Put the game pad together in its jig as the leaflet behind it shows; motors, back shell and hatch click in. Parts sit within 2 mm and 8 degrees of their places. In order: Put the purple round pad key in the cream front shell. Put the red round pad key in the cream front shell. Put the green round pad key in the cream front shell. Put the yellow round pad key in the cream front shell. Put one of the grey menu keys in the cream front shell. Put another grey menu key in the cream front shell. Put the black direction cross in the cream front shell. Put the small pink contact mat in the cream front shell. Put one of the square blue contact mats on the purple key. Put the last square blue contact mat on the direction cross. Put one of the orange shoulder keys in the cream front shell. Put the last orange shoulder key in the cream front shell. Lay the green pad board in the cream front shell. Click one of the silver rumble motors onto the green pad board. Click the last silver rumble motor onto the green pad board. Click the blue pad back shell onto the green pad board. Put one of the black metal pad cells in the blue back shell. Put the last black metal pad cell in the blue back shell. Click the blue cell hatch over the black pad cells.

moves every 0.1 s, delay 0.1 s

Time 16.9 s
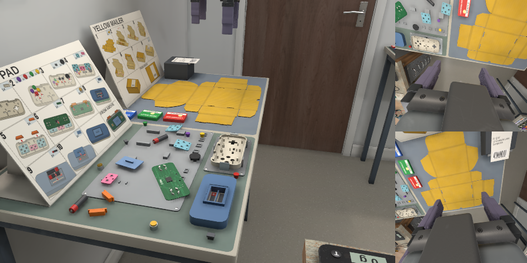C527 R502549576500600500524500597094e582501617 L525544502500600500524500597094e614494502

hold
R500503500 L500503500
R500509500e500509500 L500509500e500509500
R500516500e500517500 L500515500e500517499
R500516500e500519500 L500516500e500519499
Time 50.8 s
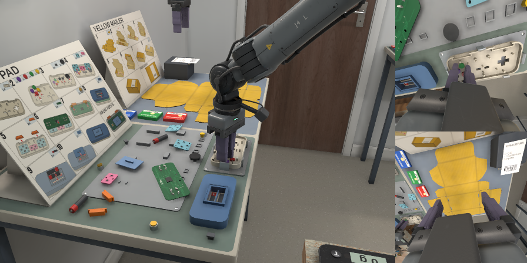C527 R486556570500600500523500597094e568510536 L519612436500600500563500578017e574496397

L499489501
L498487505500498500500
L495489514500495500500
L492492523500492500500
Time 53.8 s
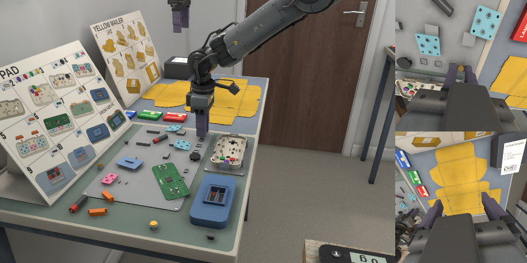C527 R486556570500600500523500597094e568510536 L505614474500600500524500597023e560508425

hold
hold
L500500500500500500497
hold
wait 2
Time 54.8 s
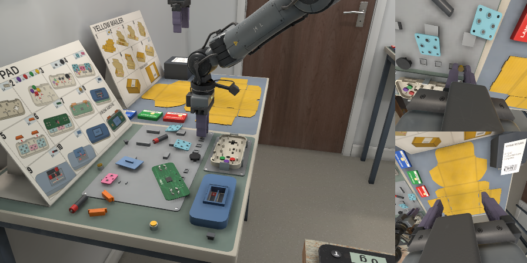C527 R486556570500600500523500597094e568510536 L505614474500600500524500597014e559508425

L500500500500500500497
hold
L500500500500500500497
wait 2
L500496500
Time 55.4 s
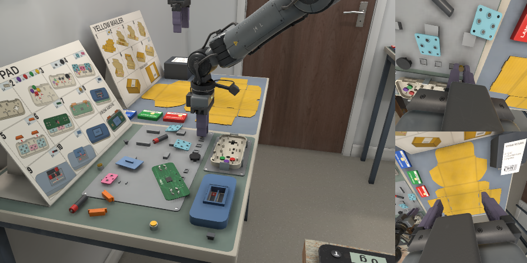C527 R486556570500600500523500597094e568510536 L505614474500600500524500597013e559508425

L500492500
L500488500
L501484498
L504484492
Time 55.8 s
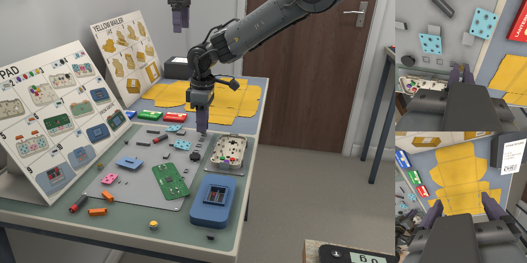C527 R486556570500600500523500597094e567510536 L505610474500600500524500597013e561508423

L507487485
L512492476
L515496468
L518499464
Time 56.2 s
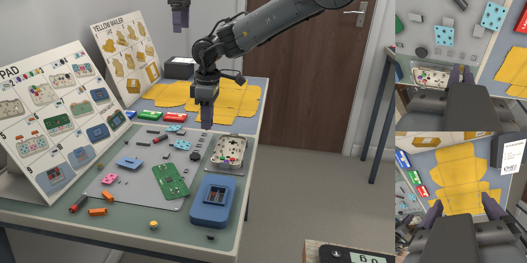C527 R486555570500600500523500597094e567510536 L509605466500600500524500597013e566505416

L518500463
L518500463
L517501464
L515503469
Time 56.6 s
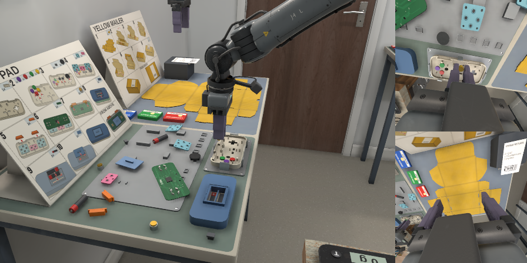C527 R486556570500600500523500597094e567510536 L518605447500600500524500597013e579497408

L512504476
L507506485
L504507492
L502507498
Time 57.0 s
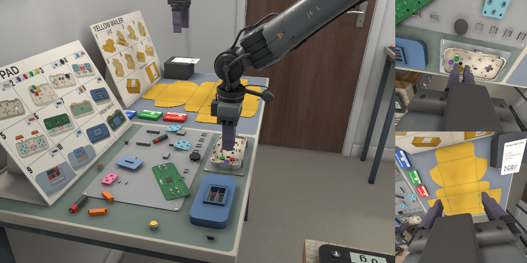C527 R486556570500600500523500597094e567510536 L521607440500600500524500597013e582495406

L501506500
L499504500
L499503500
L500502500
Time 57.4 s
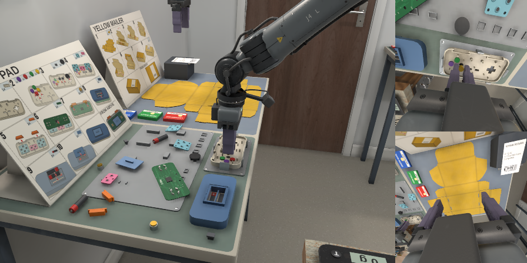C527 R486556570500600500523500597094e568510536 L522610439500600500524500597013e582495406

hold
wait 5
L500501500
L500502500
L500503500
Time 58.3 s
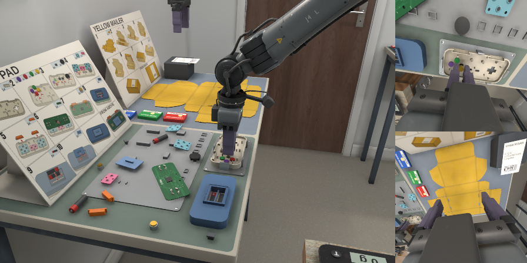C527 R486556570500600500523500597094e568510536 L522610439500600500524500597013e581495406

L500503500
L500504500
L500504500
L500503500
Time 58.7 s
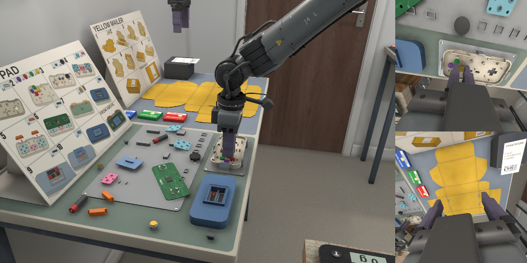C527 R486556570500600500523500597094e568510536 L522612440500600500524500597013e581496407

L500502500
L500502500
hold
hold
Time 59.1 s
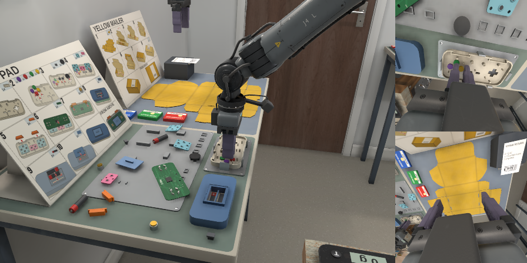C527 R486556570500600500523500597094e568510536 L522613440500600500524500597013e580496407

hold
L500500500500500500504
hold
hold
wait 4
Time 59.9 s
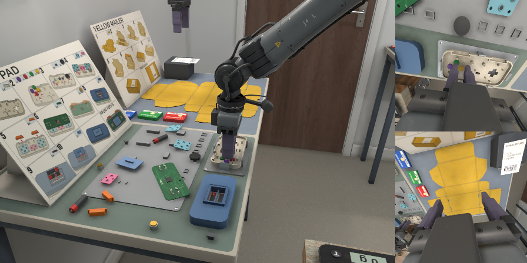C527 R486556570500600500523500597094e568510536 L522613440500600500524500597017e580496407

hold
L500496500
L500492500
L500490497
L499488493500500499500
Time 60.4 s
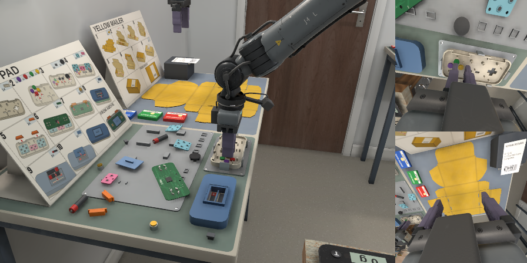C527 R486556570500600500523500597094e567510536 L522610440500600500524500597017e582495406

L497489483500501498500
L496493472499501497500
L493497461499500496500
L492499454499500496503
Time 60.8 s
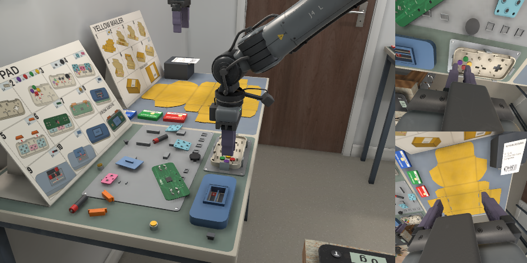C527 R486556570500600500523500597094e567510536 L520606430504600499525500597017e583494405

L492500450499501496500
L492500449499501495500
L491500450499500495500
L491500450498500495500
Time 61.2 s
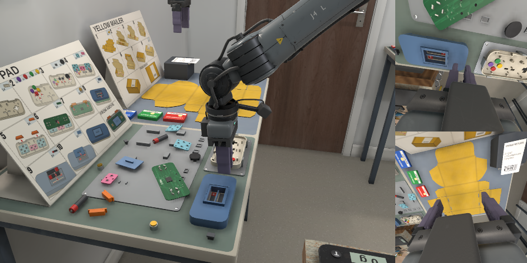C527 R486556570500600500523500597094e568510536 L517606410510600497525500597018e581495405

L492500449498501495500
L491500449499501495500
L491499451499501495500
L492499453499501495500
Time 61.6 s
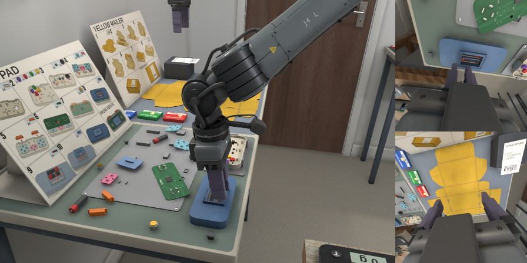C527 R486556570500600500523500597094e568510536 L513606385518598495526500596020e570500402

L494501462499500496500
L495503473499500497500
L497504485
L499504493
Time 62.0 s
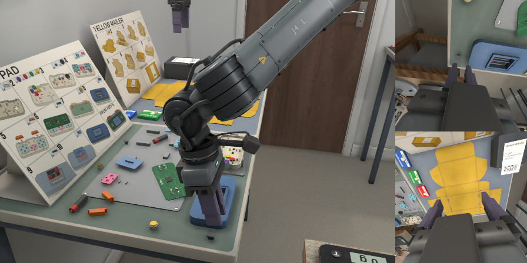C527 R486556570500600500523500597094e568510536 L511607371523597494527499596020e563502397

L500503498499500500500
L500502500
hold
hold
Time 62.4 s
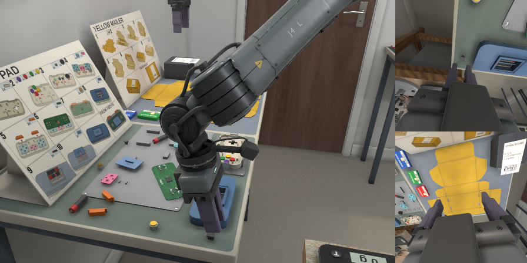C527 R486556570500600500523500597094e568510536 L510608369523597493527500596020e561502396

hold
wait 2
L500503501500499500500
L501507501500498500500
L500510501500497500500
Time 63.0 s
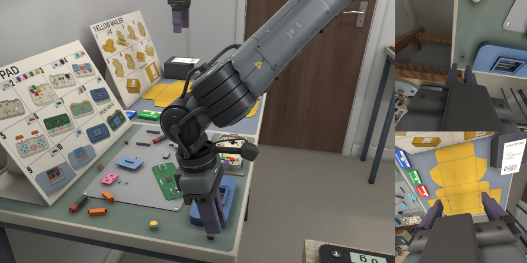C527 R486556570500600500523500597094e568510536 L510609369524597494526500597020e561502396

L500510500
L500508500
L500507500
L499505501
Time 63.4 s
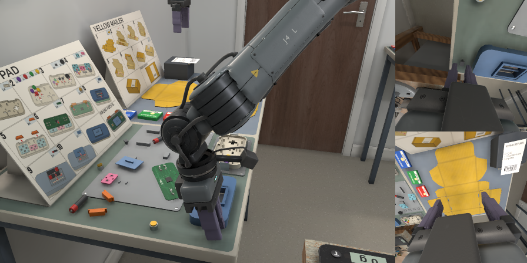C527 R486556570500600500523500597094e568510536 L511613369524597494524500597020e559502396

L500503500
hold
hold
L500500501500500500497
hold
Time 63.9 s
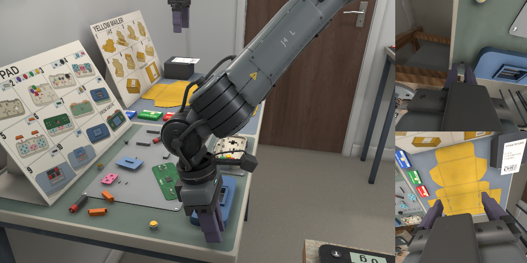C527 R486556570500600500523500597094e568510536 L510614369524597494524500597020e558502395

hold
hold
L500500500500500500497
hold
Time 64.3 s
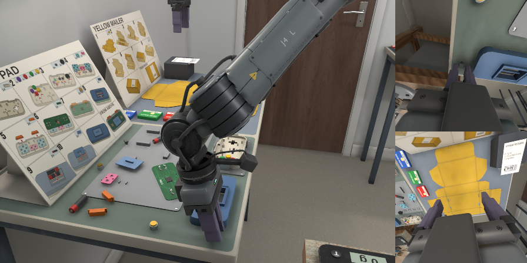C527 R486556570500600500523500597094e568510536 L510614370524597494524500597014e558502395

L500500500500500500497
hold
L500500500500500500497
hold
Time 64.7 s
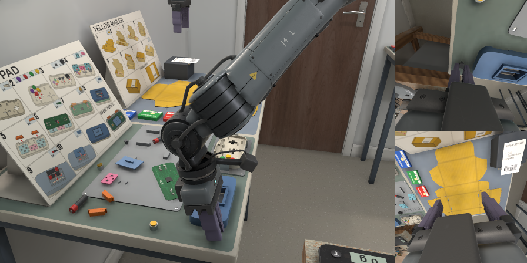C527 R486556570500600500523500597094e568510536 L510615370524597494524500597011e558502395

hold
hold
L500496500
L500492500
L500488500
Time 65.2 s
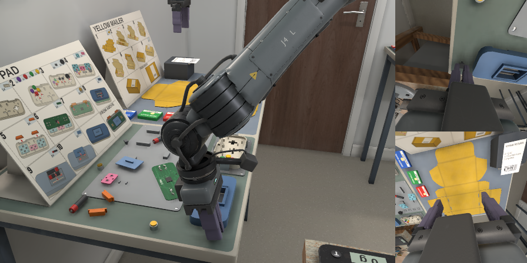C527 R486556570500600500523500597094e568510536 L510613370524597494524500597009e559502396

L500484502500501500500
L502484510500506500500
L505486518500512500500
L507491529500518500500
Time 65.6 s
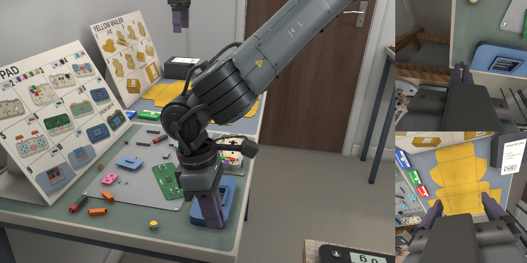C527 R486556570500600500523500597094e567510536 L511607373523597492530500595009e565501397

L507496538500524500500
L508499543500527500500
L509500545500528500500
L509500546501528500500
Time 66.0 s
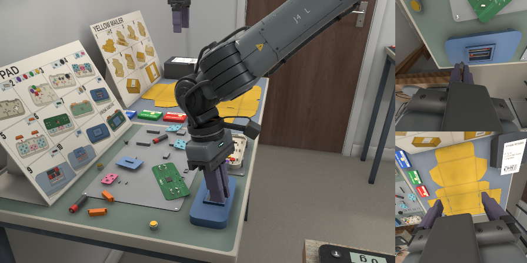C527 R486556570500600500523500597094e567510536 L514605390519597484563501578009e571494389

L509500547501528500500
L509500547500529500500
L509500547500529499500
L510500547501528499500
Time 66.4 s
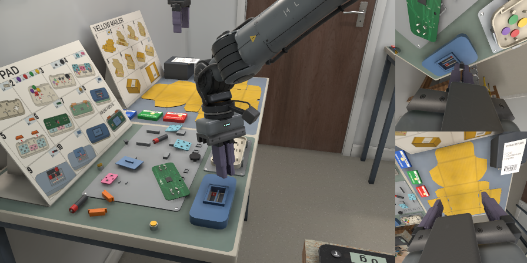C527 R486556570500600500523500597094e567510536 L518605408511597478588501548009e565491380

L510501547501528500500
L510501546500528500500
L510500545500527500500
L510502540501524499500
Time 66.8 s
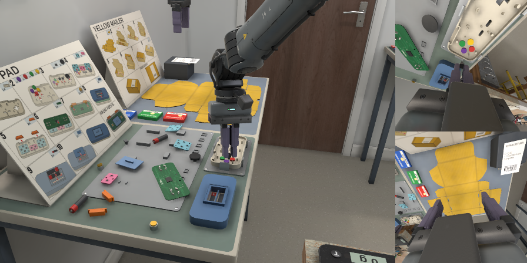C527 R486556570500600500523500597094e568510536 L522605431500597475600501502009e542496378

L508504532501519499500
L505505520500512500500
L503506510500506500500
L502506503
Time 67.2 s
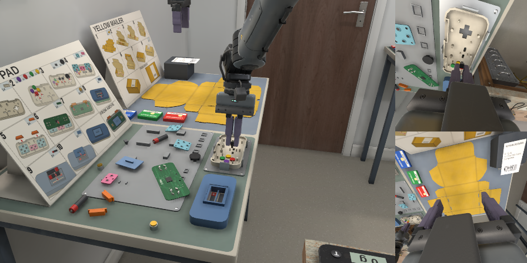C527 R486555571500600500523500597094e568510536 L524607443494597476597501477009e534500383

L501505501
L500504501
L500503500
L500502500
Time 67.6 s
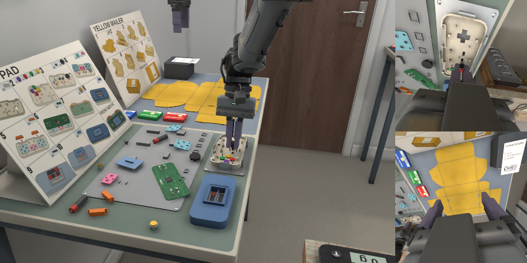C527 R486556570500600500523500597094e568510536 L524608443494597476597500476009e535500384

hold
hold
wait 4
L500501500
L500503500
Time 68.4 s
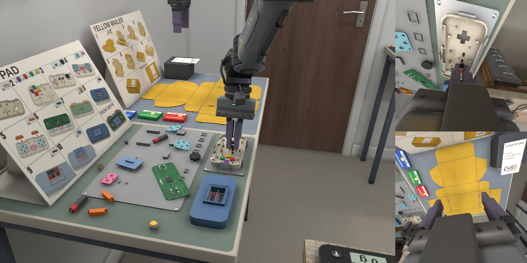C527 R486556570500600500523500597094e567510536 L524609443494597476597500476009e535500385

L500504500
L500504500
L500505500
L500505500
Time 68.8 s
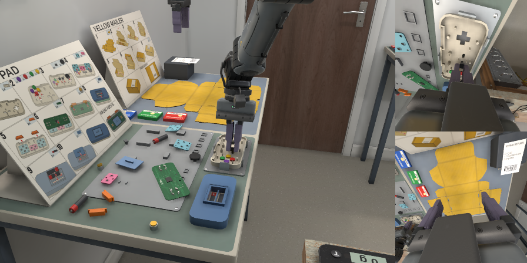C527 R486556570500600500523500597094e568510536 L524611443494597476597500476009e535501385

L500504500
L500503500
hold
hold
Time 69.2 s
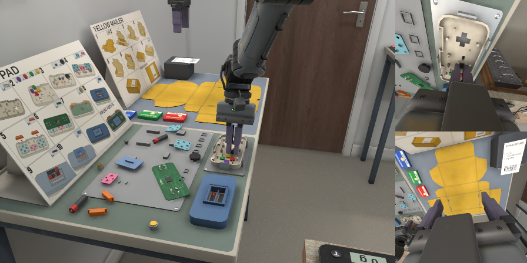C527 R486556570500600500523500597094e568510536 L525613443494597476597500476009e535501387

hold
L500500500500500500504
hold
hold
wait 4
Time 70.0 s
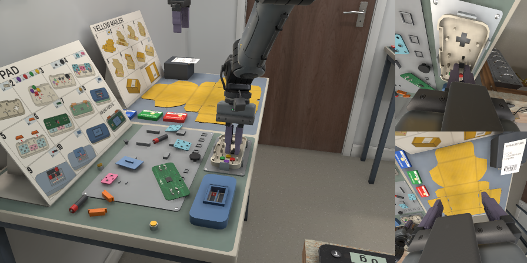C527 R486556570500600500523500597094e568510536 L525613443494597476597500476013e535501387

L500497500
L499493500
L498489500
L495486502501499499500
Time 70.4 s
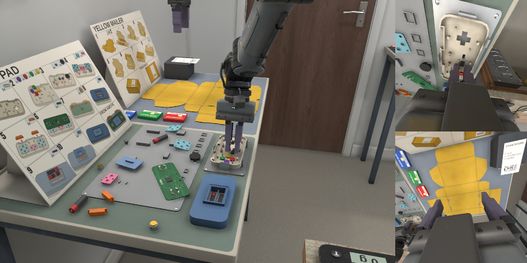C527 R486556570500600500523500597094e568510536 L524610443494597476597500476013e535501386

L486488505503496499500
L476491507505492499500
L466495510506489499500
L458499512508487499506
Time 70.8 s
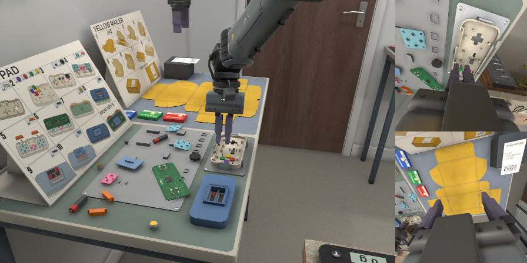C527 R486556570500600500523500597094e567510536 L516606445497598482599500485013e538500384

L454500513509486500500
L454500512508485500500
L453500513508485500500
L452500514509485501500
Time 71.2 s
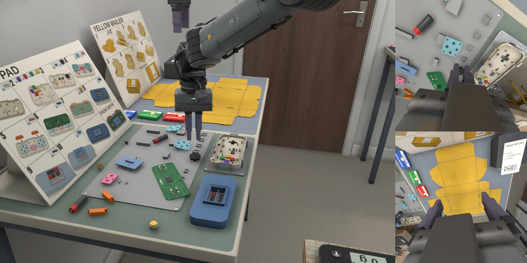C527 R486556570500600500523500597094e568510536 L496606451501600494600499507019e545504393

L452500513509486502500
L453500513509486503500
L453499513508485503500
L452499513508485503500
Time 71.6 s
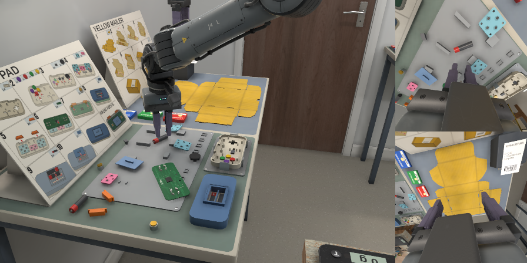C527 R486556570500600500523500597094e568510536 L472606458497600509595500532019e539509409

L452499513508486503500
L455500512507487504500
L464501510506489504500
L474502507504492503500
